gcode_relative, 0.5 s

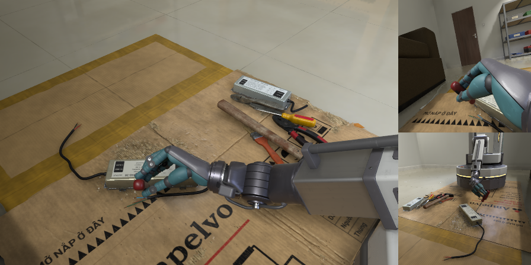R 683 223 150, 46 78 -42, 84 -23 49, 19, tips 9 24 128, 21 59 122, 9 57 123, -13 52 118, -28 57 108. Camera 325 434 655, 51 -53 -68, -72 -69 0

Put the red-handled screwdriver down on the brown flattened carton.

G91 G1 X-4.0 Y3.3 Z-3.3 A-2.4 B-1.1 C0.7 S4.4
